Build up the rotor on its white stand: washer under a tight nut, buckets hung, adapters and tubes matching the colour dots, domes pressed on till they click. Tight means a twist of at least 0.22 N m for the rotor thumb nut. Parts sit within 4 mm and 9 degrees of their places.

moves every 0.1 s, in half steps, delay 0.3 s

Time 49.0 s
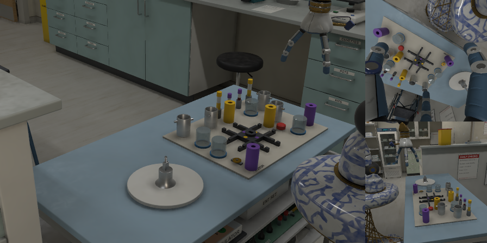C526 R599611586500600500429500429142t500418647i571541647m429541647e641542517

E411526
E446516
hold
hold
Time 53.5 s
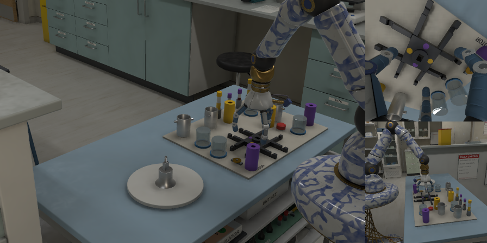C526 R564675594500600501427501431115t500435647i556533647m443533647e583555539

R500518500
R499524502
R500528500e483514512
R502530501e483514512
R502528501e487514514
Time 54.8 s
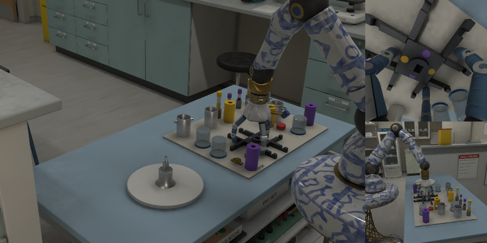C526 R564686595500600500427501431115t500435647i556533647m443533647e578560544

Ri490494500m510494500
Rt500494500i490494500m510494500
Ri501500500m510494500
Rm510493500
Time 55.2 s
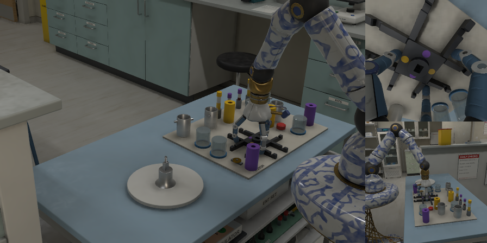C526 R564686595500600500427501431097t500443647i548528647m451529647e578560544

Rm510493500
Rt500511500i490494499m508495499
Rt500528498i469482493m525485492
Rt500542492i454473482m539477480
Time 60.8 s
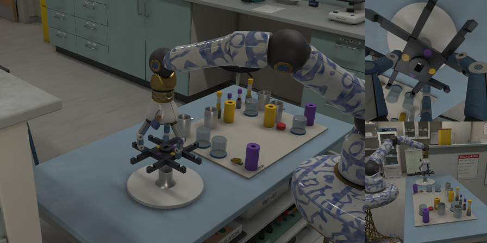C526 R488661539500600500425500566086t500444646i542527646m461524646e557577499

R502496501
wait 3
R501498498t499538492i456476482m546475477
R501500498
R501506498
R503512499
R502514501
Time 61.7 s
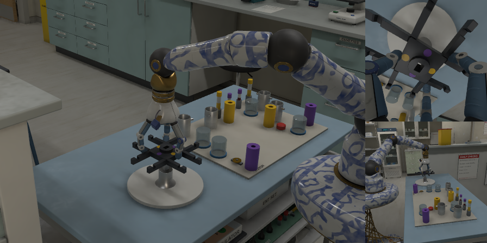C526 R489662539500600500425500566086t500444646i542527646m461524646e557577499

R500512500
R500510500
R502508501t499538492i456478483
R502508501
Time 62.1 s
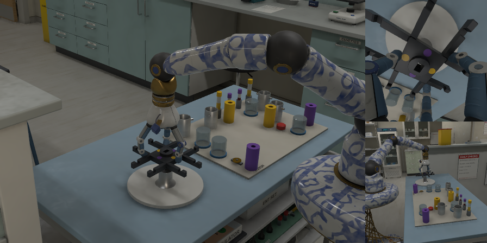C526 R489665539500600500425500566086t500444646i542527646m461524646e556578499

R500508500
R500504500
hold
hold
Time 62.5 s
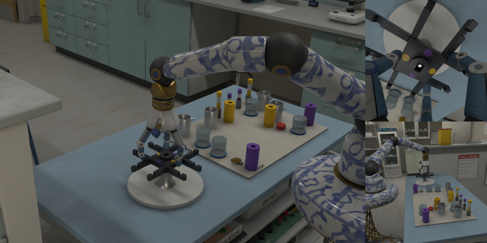C526 R489668539501600500425501566086t500444646i543527646m462524646e555579499

R500504500
R500512500
R502514501
R503512499
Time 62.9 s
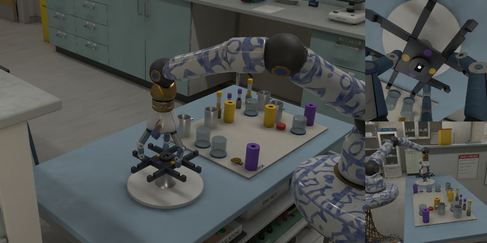C526 R489669539500600500425500566086t500444646i543527646m462524646e555580499

R501506498498494499500
R499500497499486497500
R499498497500484500500
R501496498500488500500t499537492i455478482
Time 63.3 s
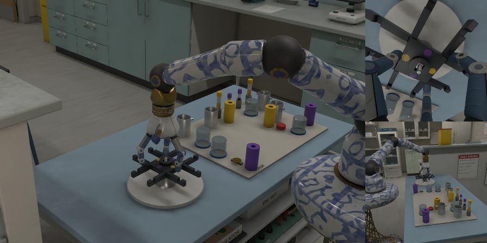C526 R489672539501600500424501565086t500444646i542528646m461525646e554581499

R500496500500492500500
hold
Rt499536492i457476482m548477476
Rt499536492
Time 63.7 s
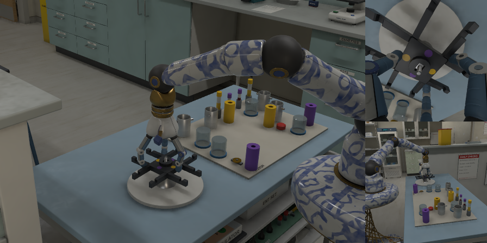C526 R488672538501600500419501559086t500444646i541529646m460524646e554581499

R500496500498498499500
R502498501498506499500
R502498501498514499500
R504500502500516500500
R503502504500514500500t499536493i456476482e497508492
R502500501
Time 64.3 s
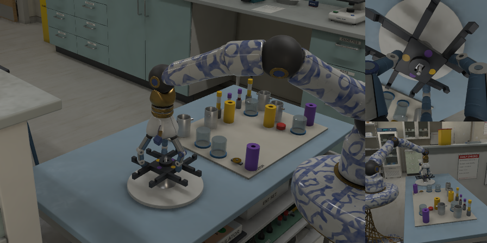C526 R488672538501600500422501562086t500445646i542529646m461525646e554581499

hold
hold
hold
hold
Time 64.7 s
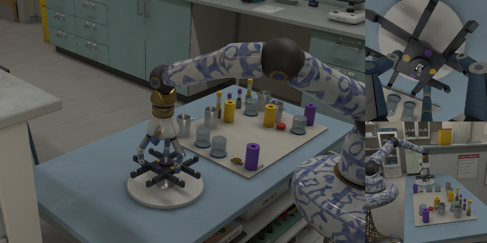C526 R489673539501600500427501568086t500445646i542528646m461525646e554582498

R500500500498498499500
R500500500498496499500
Rt499535493i455477482
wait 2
R500502500500500500500t499518499i475487495m526487493
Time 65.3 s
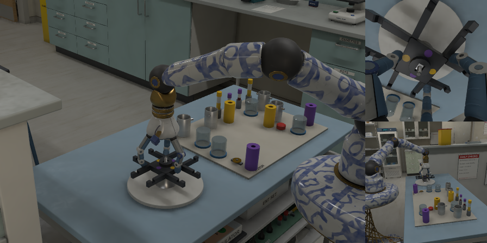C526 R489673539501600499426501567086t500445646i542529646m461525646e554582499

R500500500t500500501i500500501m500500501
Rt500499500i501500500
Rt500499500i501500500m499500500
Rt500499500i501500500m499500500
Rt500498500i501501500m499501500
Rt500493500i508503500m489505500
Rt500494500i509502500m487505499
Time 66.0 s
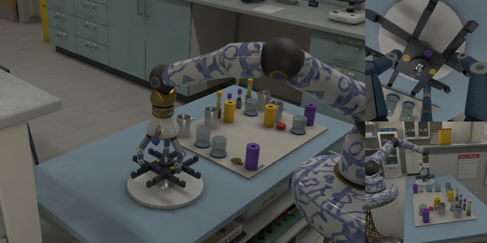C526 R489673539501600499426501567093t500441646i545530647m458527647e554582498

Rt500498500i508500500m490503499
Rt500502500i503499500m497500499
Rt500503500i500499500
Ri499499500
hold
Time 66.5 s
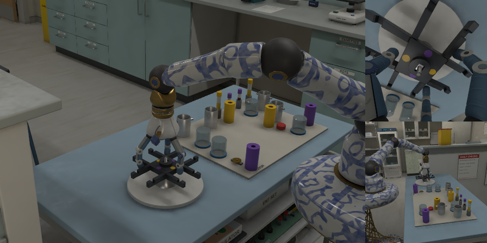C526 R489673539501600499426501567106t500439646i553531647m447530646e554582499

hold
R502486501
R507472503500502500500t500502500i498498500m503498500
R531466515500510500500t500508500i493496500m508495500
R555466528500516500500t500511500i490494500m511494500
R577474539500522500500t500510500i490494500m511494500
R591486545501526498500t500506500i490494500m511494500e537454496
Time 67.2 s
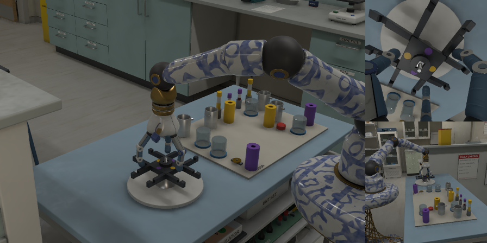C526 R490669539501600499427501568103t500440646i552530647m449530646e556578499

R599498549501528498500t500504500i490494500m510494500e534462498
R600506550501530498500t500505500i490494500m510494500
R600512552501530498500t500510500i490494500m510494500
R598516551501528498500t500512500i490494500m508495500
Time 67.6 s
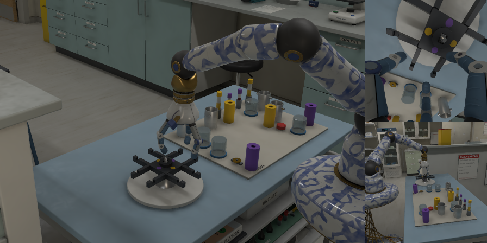C526 R508665548500600499440501580077t500451646i540523647m462522646e565568498

R596522550501528498500t500512500i495497500m504498500e512484517
R593530546501528498500t500507500i499499500m501500500e504492520
R580536540501524498500t500508498i488493496m513493496e498498523
R564540533501518498500t500501500i498499500m501499500
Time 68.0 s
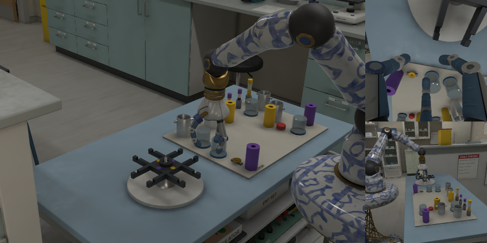C526 R529668559500600499458500591052t500463646i528516647m472516646e570562502

R539536521501510498500t500506499i492496498m507496498
R517526510501504498500t500517494i481489491m517490491
R505512503t500500501i503502501m496502501
Rt500495502
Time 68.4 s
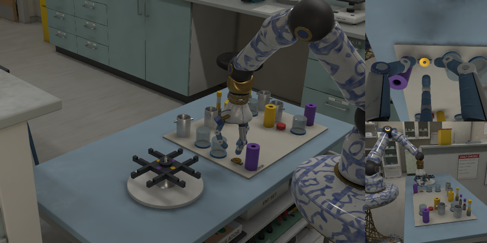C526 R546676566500600499474501596038t500470646i522513645m478513645e569562508

R500500500
hold
Rm498501501
hold
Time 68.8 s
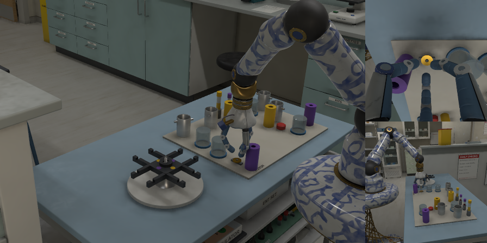C526 R547678567501600500474501597036t500472646i521512646m478513645e568563509

R498500499
hold
hold
hold
R497508501t500501500i499499500m502499500
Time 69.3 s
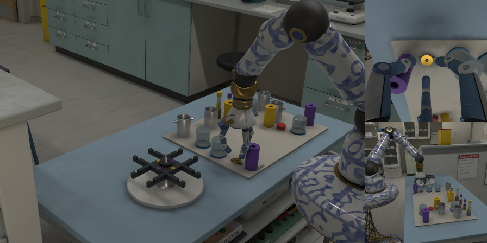C526 R547679567501600500474501597043t500471646i525514646m474515647e568563508

R496518500500502500500t500504499i494497498m506496498
R497528501t500501500i499499500m501499500
R500534500t500504499i495497498m505497498
R502528501t500500501i502501501m499501501
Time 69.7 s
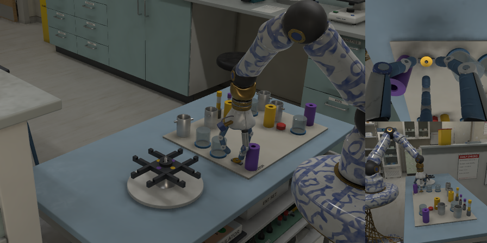C526 R546681567501600500475501597040t500472646i524514646m476514646e566564509

R501516498t500502499i498499499m503499499
Rt500499501i502501501m498501501
hold
Ri502501501m498501501
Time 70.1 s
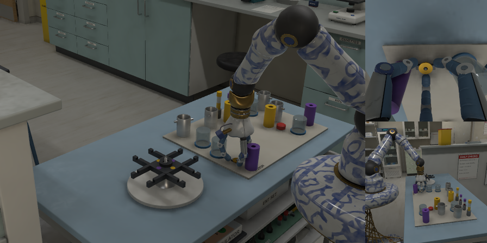C526 R546686567501600500475501597035t500474646i522513646m478513646e563567511

Rt500504501i497498501m504498501
Rt500510500i492495500m509495500
Rt500503499i497498499m503498499
Rt500506498i493496497m507496497
Rt500507496i491495495m511494494
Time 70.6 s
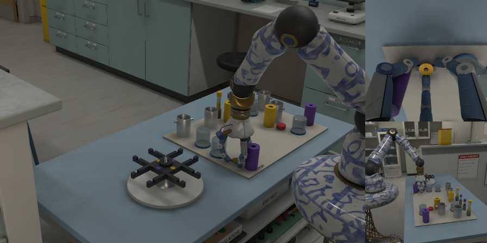C526 R546686567501600500475501597030t500477647i520511647m480511647e563567511

Rt500505498i494497498m507496497
Rm507496497
Rt500503499
hold
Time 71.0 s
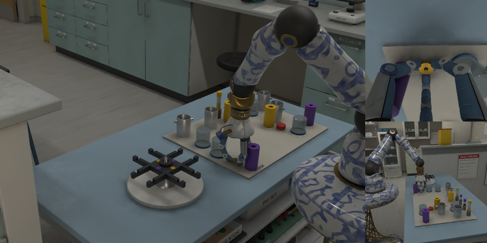C526 R546687567501600500475501597023t500481645i516509645m482510646e563567511

hold
R500494500
R500486500
R498480499
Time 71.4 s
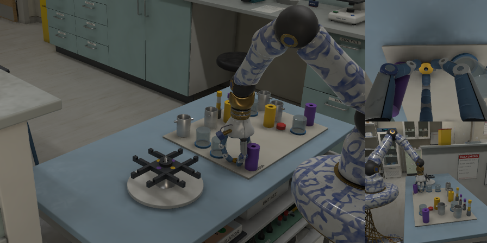C526 R546686567501600500475501597024t500481646i516509645m482510646e563567511

R495476497500498500500
R481468489502490501500e513490477
R462458478502482501500e515490467
R441454465502474501500e516492466
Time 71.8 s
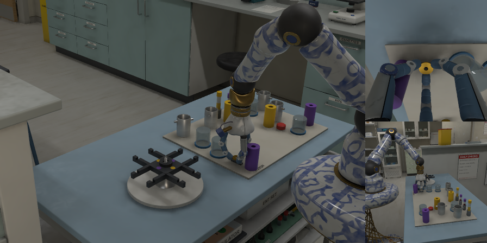C526 R546683567501600500475500597023t500481646i517509646m482510646e565565510

R429454458502468501500t500504498i494497497m507496497e514494467
R425456453503466499500t500505497i493496496m508495496
R423458452503464499500t500506497i491496496m509495496
R422464454502464501500i492496496
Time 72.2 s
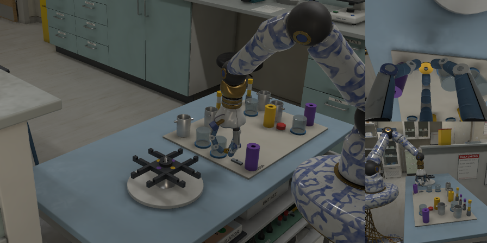C526 R534673560500600501457499590023t500481646i517509645m482510646e569563502

R422466454502464501500
R422470454502464501500
R422474454502466501500e483522485
R422478454503466499500
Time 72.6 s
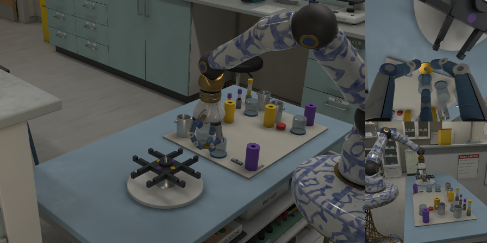C526 R517664550500600504434497575023t500481645i516509645m482510646e569564498

R425484453503464499500
R435494460500468500500
R447506468500476500500
R466514479501486503500
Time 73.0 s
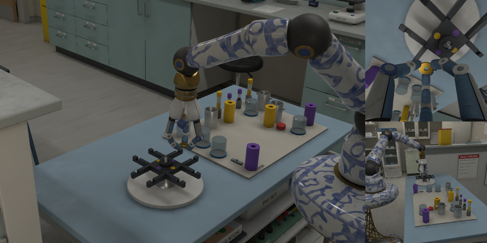C526 R499659540500600506416497555023t500481645i516509645m482510646e565569495

R483518490501492503500
R495512497
hold
hold
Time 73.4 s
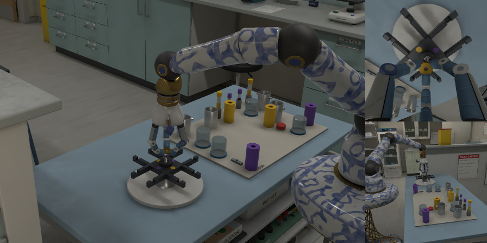C526 R491662535499600507410496544023t500481645i516509645m482510646e561574495

hold
hold
R500504500
R501508498497500501500
R501510498
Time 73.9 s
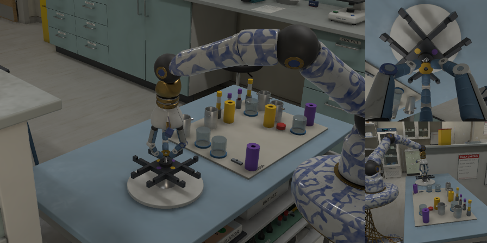C526 R491663535499600506410496543023t500481645i516509645m482510646e560574495

R502510501
R502510501
R500510500
R500510500
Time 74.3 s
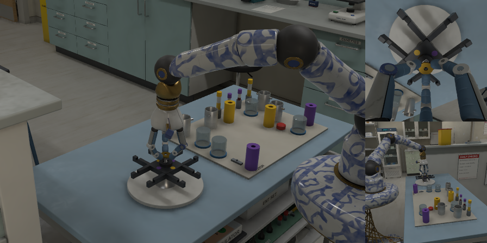C526 R491664535498600505410496543023t500481645i516509645m482510646e560574496

R500510500t500503499i496497498m506498497
hold
hold
Rm506497498
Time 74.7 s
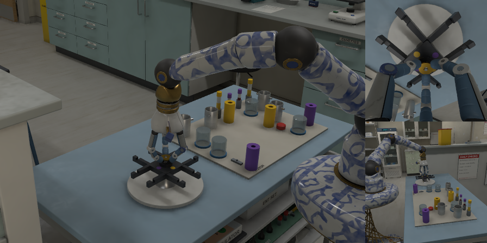C526 R491667535498600505410496543023t500481645i516509645m482510646e559575496

hold
Rt500503499i496499498m504497498
Rt500501500i499499500m502499500
Rt500499500i501500500m500501500
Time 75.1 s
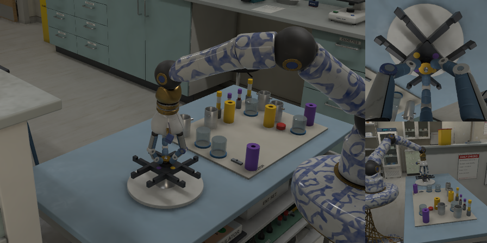C526 R491667535498600505410496543023t500480646i516508645m482511646e559575496

Rt500499500i501500500m499501500
Rt500498500i502501500m499501499
Rt500497500i502501500m498501499
Rt500497500i503502500m497502500
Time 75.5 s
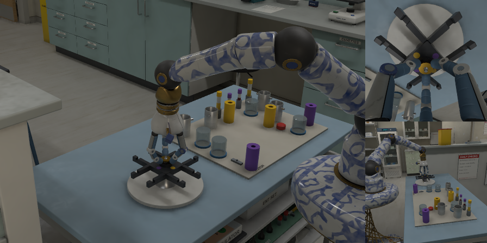C526 R491667535498600505410496543026t500479646i517509645m481511646e559575496

Rt500497500i503502500
Rt500497501i503503501
Ri503503501m498501501
Rt500498501
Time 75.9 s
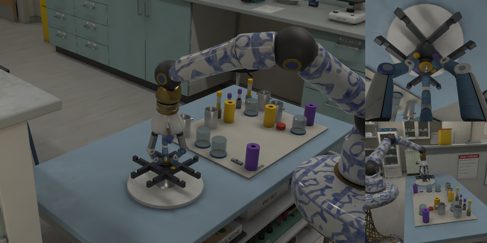C526 R491667535498600505410496543031t500476646i520510645m479512646e559575496

hold
hold
R503486504
R509472509t500497500i502501501m498501500e508490497
R525462527t500492500i507504501m493504500
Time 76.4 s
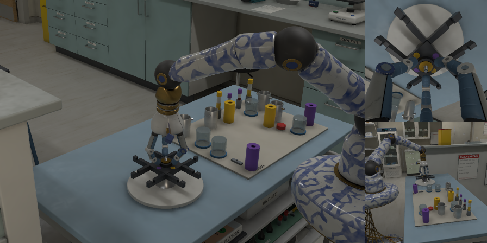C526 R491667535498600505410496543038t500473647i523513646m477514647e559575496

R543458545i507504500
R559464563
R567472574499500497500
R570482577
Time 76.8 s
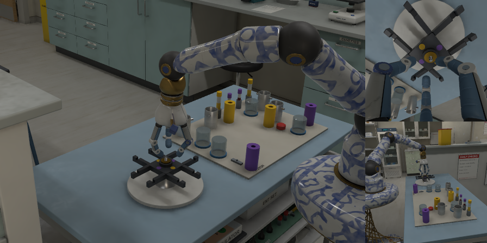C526 R496660541498600505410496543049t500467647i528516647m472516647e563569497

R571490578e523472531
R571494578498500499500e519478531
R571496578e517482535
R571500578
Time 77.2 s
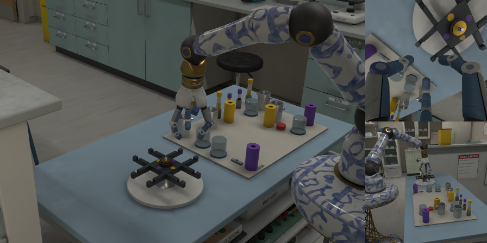C526 R512655557498600504410497543054t500465647i530517646m470518647e570561504

R571500578
R571502578499500497500
R571504578
R571506578e503498541
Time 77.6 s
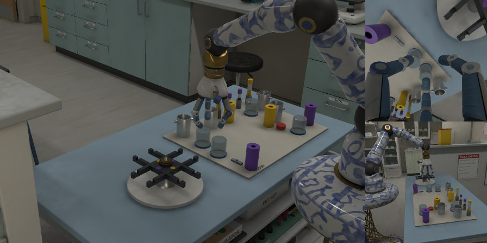C526 R527655574498600503410497543054t500465647i530517646m470518647e574557513

R571506578e500502542
R570508575e502504547
R572510576498500499500e502508552
R571510578
